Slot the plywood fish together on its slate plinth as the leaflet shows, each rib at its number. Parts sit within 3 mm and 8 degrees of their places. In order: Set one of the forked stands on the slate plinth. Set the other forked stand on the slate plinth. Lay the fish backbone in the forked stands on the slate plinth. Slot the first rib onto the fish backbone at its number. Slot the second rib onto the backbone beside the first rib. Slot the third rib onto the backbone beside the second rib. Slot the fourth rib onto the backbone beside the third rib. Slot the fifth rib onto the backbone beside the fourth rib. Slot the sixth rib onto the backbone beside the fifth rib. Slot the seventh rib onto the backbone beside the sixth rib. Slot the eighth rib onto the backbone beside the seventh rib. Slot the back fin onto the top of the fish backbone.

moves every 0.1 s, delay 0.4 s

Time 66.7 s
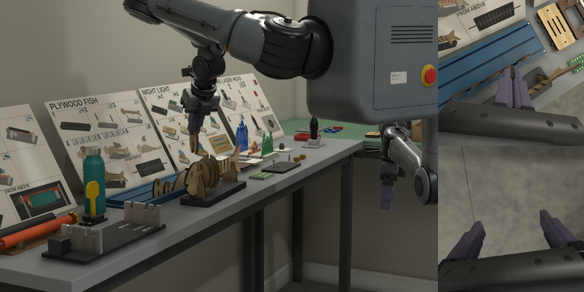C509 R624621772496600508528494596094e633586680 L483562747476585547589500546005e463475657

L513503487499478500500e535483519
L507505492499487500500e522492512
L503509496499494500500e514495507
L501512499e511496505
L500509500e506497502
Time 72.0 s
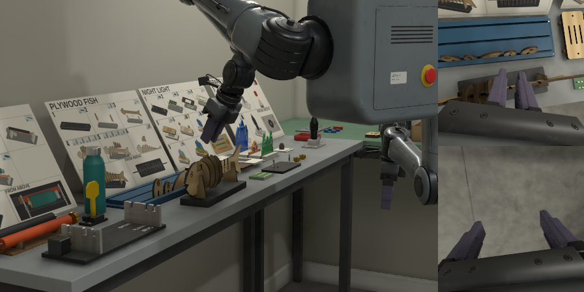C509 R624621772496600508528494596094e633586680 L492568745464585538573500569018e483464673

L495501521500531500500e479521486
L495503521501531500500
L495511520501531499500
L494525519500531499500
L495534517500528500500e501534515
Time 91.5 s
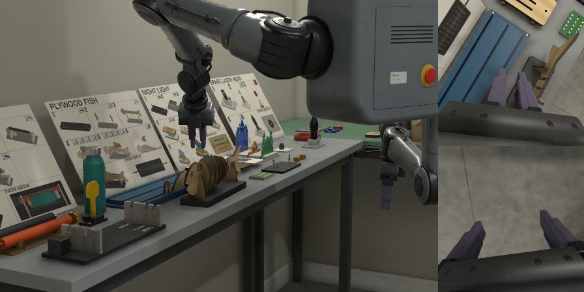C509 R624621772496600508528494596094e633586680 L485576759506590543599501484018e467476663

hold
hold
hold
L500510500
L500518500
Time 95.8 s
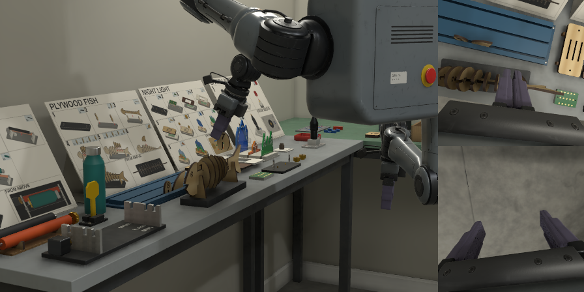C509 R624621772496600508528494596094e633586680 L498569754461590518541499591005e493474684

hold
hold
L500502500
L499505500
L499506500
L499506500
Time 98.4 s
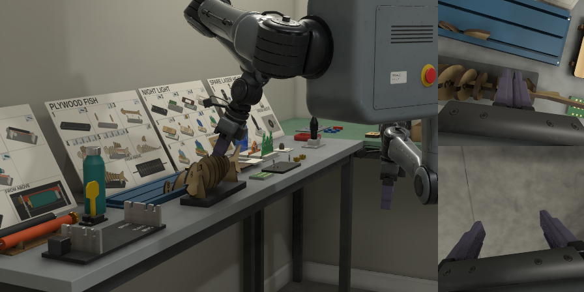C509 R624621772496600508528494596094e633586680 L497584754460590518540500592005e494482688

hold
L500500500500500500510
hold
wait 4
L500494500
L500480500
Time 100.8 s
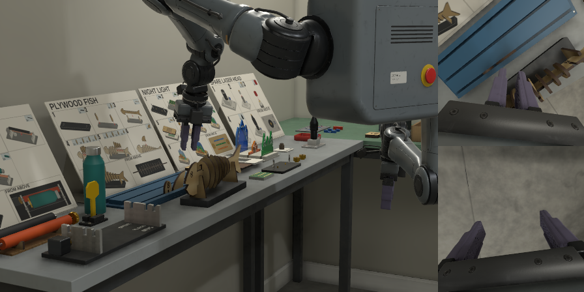C509 R624621772496600508528494596094e633586680 L477573738487597520597508523018e468470661

L483534485494523498500e493528501
L489523490496515499500e495521500
L495511496499507500500
hold
L500500500500500500500
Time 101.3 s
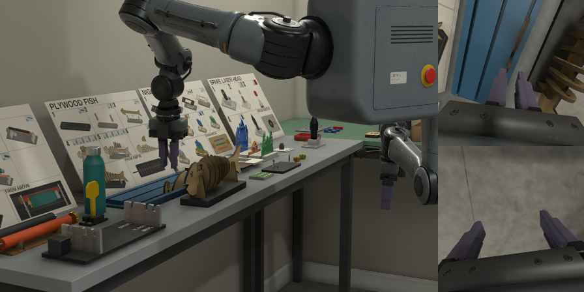C509 R624621772496600508528494596094e633586680 L465586727501600509594502467018e459482655

hold
L500504500
L501515500
L501522500
L501519500
L500512500
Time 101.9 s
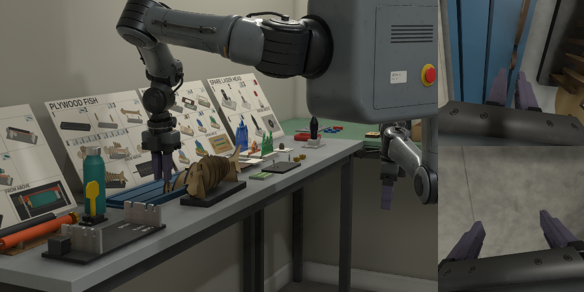C509 R624621772496600508528494596094e633586680 L462592725503600505589500454018e458488655

hold
hold
L500500500500500500482
hold
hold
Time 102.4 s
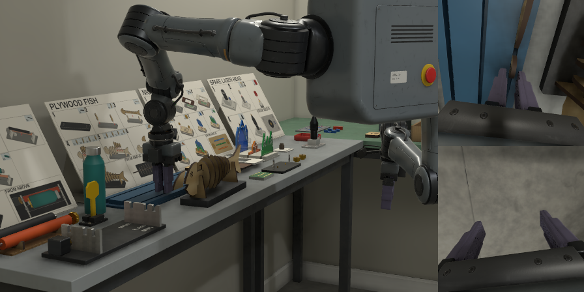C509 R624621772496600508528494596094e633586680 L462600725503600505589500454018e458493657

hold
hold
hold
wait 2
L500484500
L502466502500498500500
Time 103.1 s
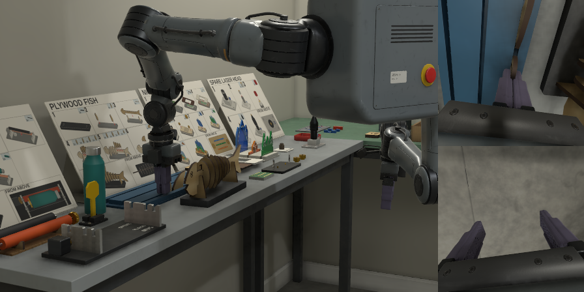C509 R624621772496600508528494596094e633586680 L462601725503600505589500454005e458493657

L510454506500490500500
L519451512500481500500
L527453516499475500500
L531460518499471499500
L532475519500470500500
L531491519500470500500
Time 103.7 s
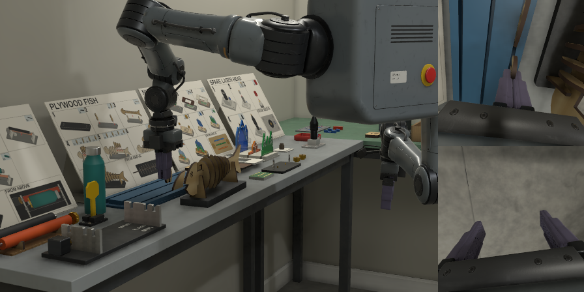C509 R624621772496600508528494596094e633586680 L464588726502600506592500460005e458487655

L532499519500469500500e519501524
L532500519500469500500e523496525
L531499520500470500500e524496524
L531500519500470500500e526497524
L531501519500469500500e527499523
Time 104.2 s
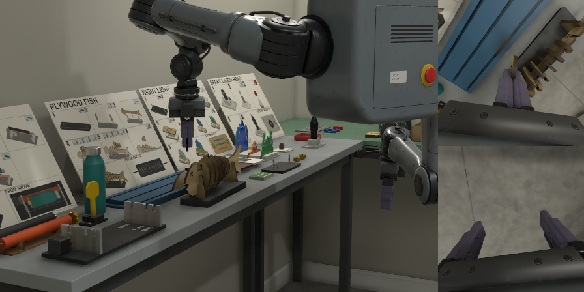C509 R624621772496600508528494596094e633586680 L480571736499600506599500512005e465481663

L531500519501469500500e528499522
L531500518501470500500e529500521
L529501517500472500500e531500520
L521506512500480500500e524502515
L512510508500488500500e514505509
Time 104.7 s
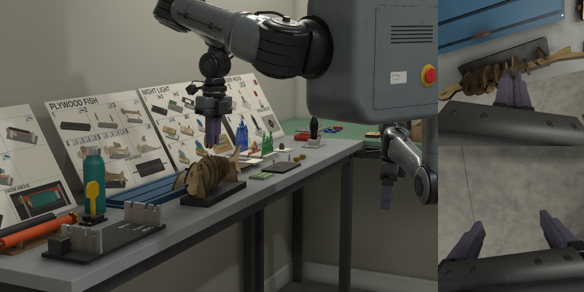C509 R624621772496600508528494596094e633586680 L497571747496600504576500565005e478480677

L505516503500494500500e505510505
L501518501e501510503
L500512500
L500504500
hold
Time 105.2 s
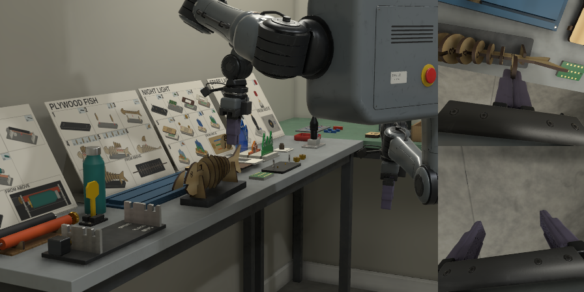C509 R624621772496600508528494596094e633586680 L510573755494600503542500591005e491481686

hold
L500501500
L499503500
L499505500
L499506500
L500506500
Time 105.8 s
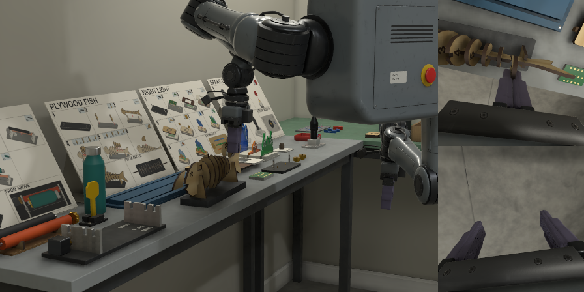C509 R624621772496600508528494596094e633586680 L510579755494600503540500592005e492484687

L501506500
L501506500
L500506500
L500505500
L500505500
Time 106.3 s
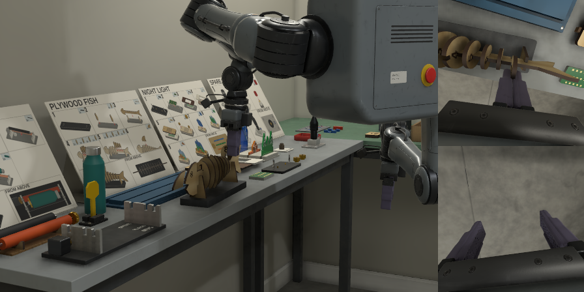C509 R624621772496600508528494596094e633586680 L510581755494600503540500592005e492486687

L500504500
L499503500
L499502500
L500503500
L500504500
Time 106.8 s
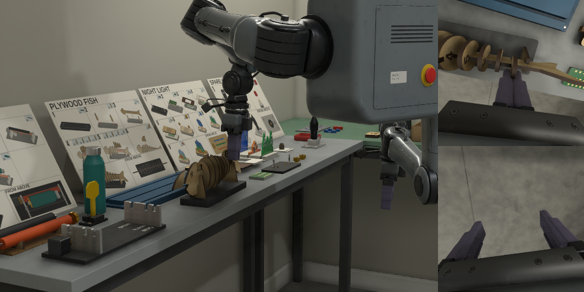C509 R624621772496600508528494596094e633586680 L510584755494600503540500592005e492488688

L500505500
L500505500
L500506500
L500506500
L500505500
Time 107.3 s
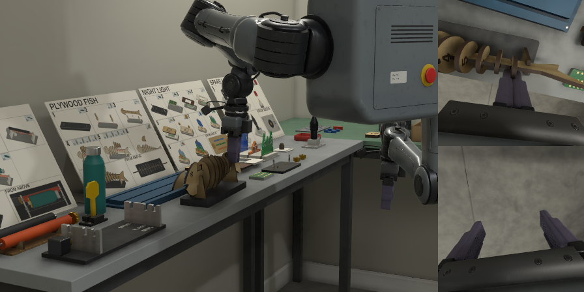C509 R624621772496600508528494596094e633586680 L510586755494600503540500592005e492489688

hold
L500501500
hold
hold
L500500500500500499510
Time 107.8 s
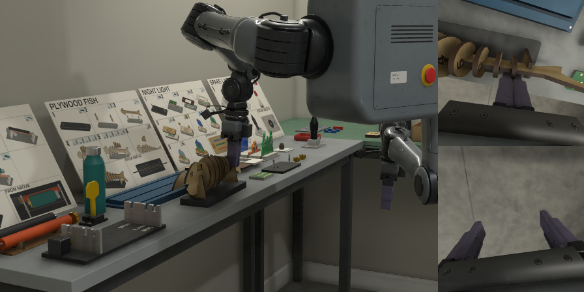C509 R624621772496600508528494596094e633586680 L510589755494600503540500592005e492491689

hold
L500501500500500500500
hold
hold
hold
L500496500
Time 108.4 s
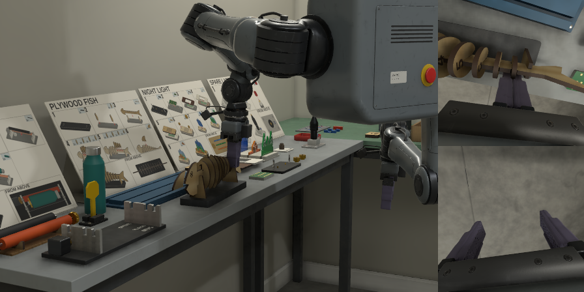C509 R624621772496600508528494596094e633586680 L510589755495600503540499592005e492491688

L500481500
L499468500501501501500
L493465499502507501500
L487470497504514501503
L480482495506522502500
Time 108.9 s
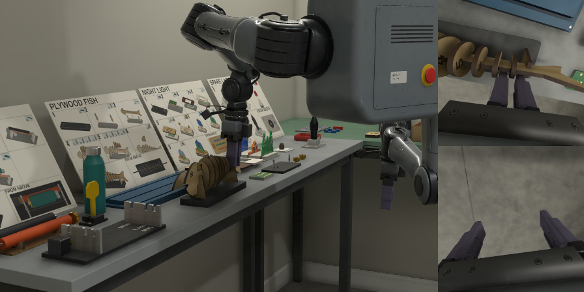C509 R624621772496600508528494596094e633586680 L510588755495600503540500592015e492490688

L476493494508527503500e473483476
L475499494509529503500
L475500494509530503500
L475500494509530503500
L475499493509530502500
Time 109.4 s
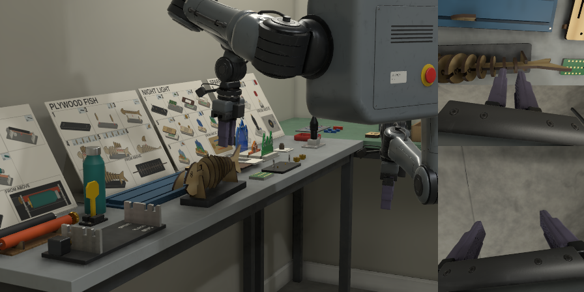C509 R624621772496600508528494596094e633586680 L503573753493599512562495578018e485479681

L475499493509530502500
L475501493509530503500e477498470
L476504493509530503500e476507470
L476510493510530503500e475519471
L476525492510530503500e476530474
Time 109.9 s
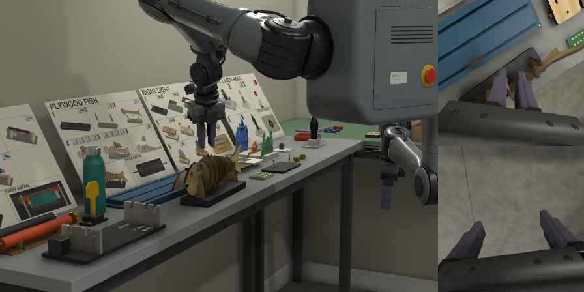C509 R624621772496600508528494596094e633586680 L489573750500595531595490530018e470475666

L478536492509529502500e480538480
L482534493507523502500e487534488
L487525495505516502500e493522493
L493513498503508501500
hold
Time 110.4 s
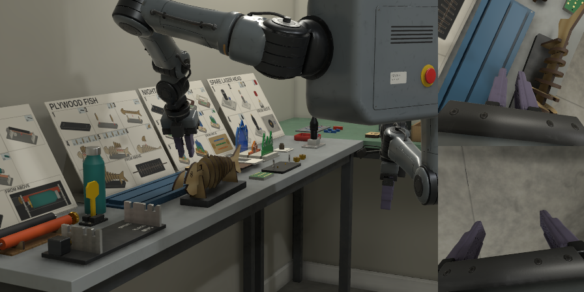C509 R624621772496600508528494596094e633586680 L476581745516589543596496473018e457482650

hold
L500502500
L501511500e500510502
L501519500e499520501
L501519500
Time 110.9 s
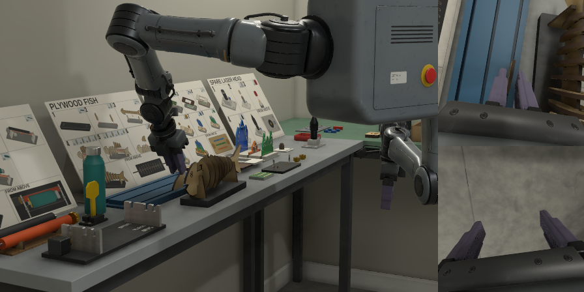C509 R624621772496600508528494596094e633586680 L472590743523586544589500454018e453492646

L500512500
L500505501
hold
hold
L500500500500500500482
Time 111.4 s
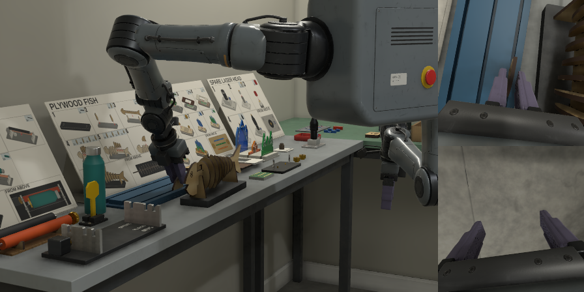C509 R624621772496600508528494596094e633587680 L472597743523587544589499454018e453498647

hold
L500500500
hold
hold
hold
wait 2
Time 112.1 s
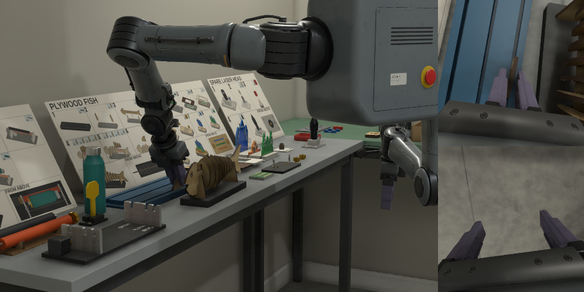C509 R624621772496600508528494596094e633587680 L472598744523587544589500454017e453499647

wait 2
L500484500
L503466499
L512454496500499500500
L521451491499498500500
L529449488499498500500
L533452487500498500500e501472488
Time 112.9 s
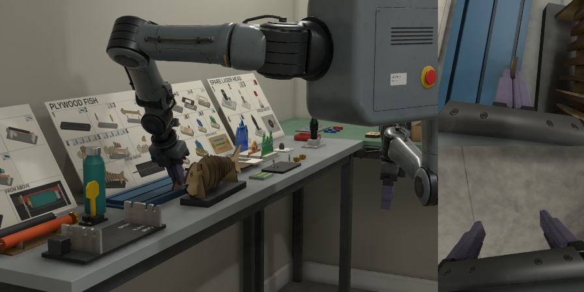C509 R624621772496600508528494596094e633587680 L472595744523586545589500454006e453498646

L535465486500498500500
L533479487499498499500
L525493491499498499500
L514501495
L506508498
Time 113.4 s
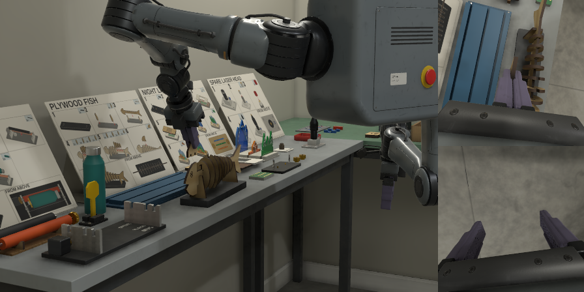C509 R624621772496600508528494596094e633587680 L484569739521587545590500457006e452483639

L502512499
L500509500
hold
hold
L500500500
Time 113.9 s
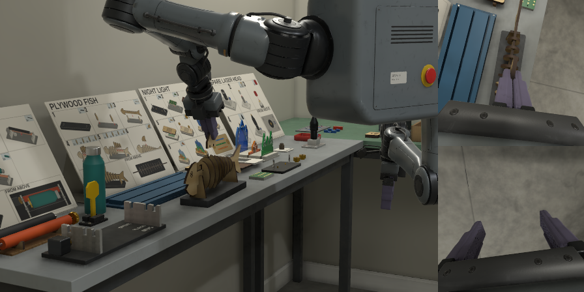C509 R624621772496600508528494596094e633586680 L495565735520587545592499460006e452481638

hold
L500502500
L500505500
L500506500
L500506500
L500506500
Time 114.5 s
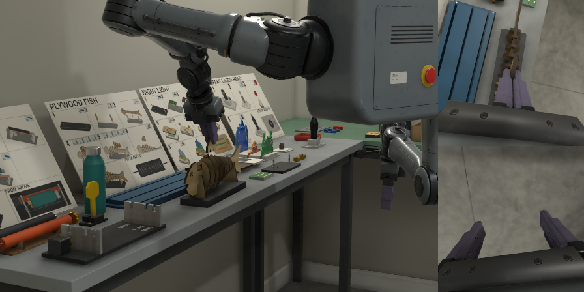C509 R624621772496600508528494596094e633586680 L496567735521587545592499460006e452482639

L500506500
L500505500
L500505500
L500506500
L500506500
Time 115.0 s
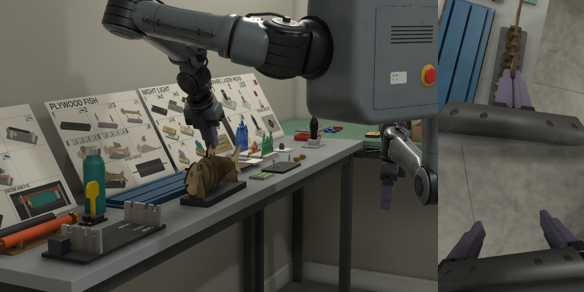C509 R624621772496600508528494596094e633586680 L496571735521587545591499460006e452484640

L499506500
hold
L500501499
hold
L500500500
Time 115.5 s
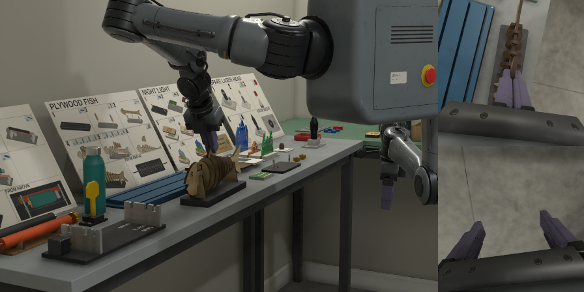C509 R624621772496600508528494596094e633586680 L496574735521587545592499460006e452485640

L500500500500500500510
hold
L500500500
hold
hold
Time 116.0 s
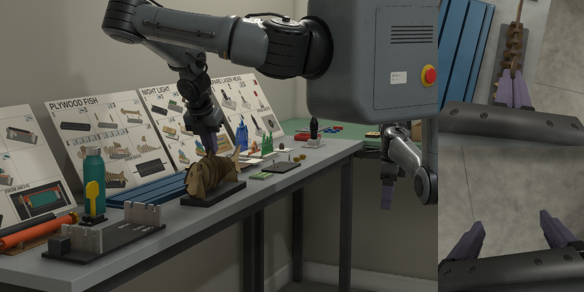C509 R624621772496600508528494596094e633586680 L495574735521587545592499460006e452486640

hold
hold
L500489500
L500475500500500500510e501484494
L498463496e502477489
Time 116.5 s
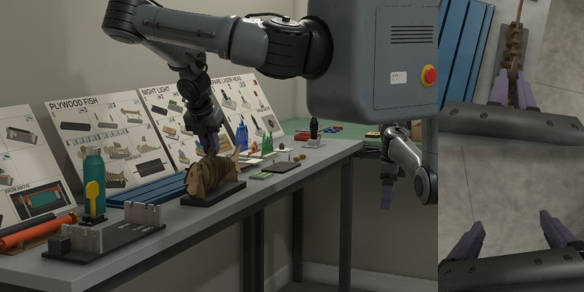C509 R624621772496600508528494596094e633586680 L495574735521587545592499460016e452486640

L496457491500500500534
L493457486
L492460483499500500540
L493468485499500500540
L495477488
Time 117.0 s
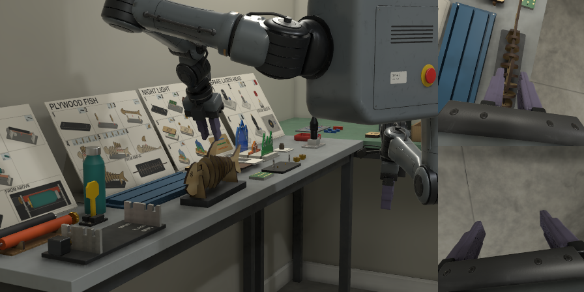C509 R624621772496600508528494596094e633586680 L495562733520587545592499460032e452480637

L497488493
hold
L500499500
L500500500
hold
